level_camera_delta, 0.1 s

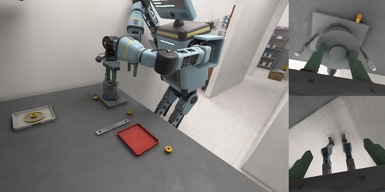R -54 343 1028, 0 100 0, -43 0 91, 110. L -160 325 789, 0 100 -1, -66 0 75, 52. Base. Camera 461, 5 46 89, 99 -12 0

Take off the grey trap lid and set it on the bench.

R500500500 L500502501500500500500
